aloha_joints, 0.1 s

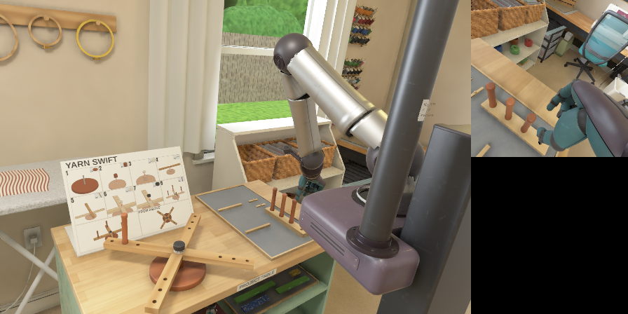R joints -24 58 -33 121 16 -18 65, 493 -111 936, 23 11 -97, 42 -91 0, 19, tips 15 23 124, 15 71 125, 7 43 74, -10 40 66, -21 39 60. Torso joints 840. Camera -418 611 1479, 85 -40 -35, -40 -91 9
[-0.417, 1.008, -0.577, 2.104, 0.276, -0.311, 1.131, 0.20, 0.015, 0.023, 0.124, 0.015, 0.071, 0.125, 0.007, 0.043, 0.074, -0.010, 0.040, 0.066, -0.021, 0.039, 0.060, 0.840]

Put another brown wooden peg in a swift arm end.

[-0.417, 1.037, -0.570, 2.082, 0.288, -0.312, 1.137, 0.20, 0.016, 0.022, 0.124, 0.014, 0.071, 0.125, 0.006, 0.044, 0.074, -0.010, 0.040, 0.065, -0.021, 0.039, 0.060, 0.840]
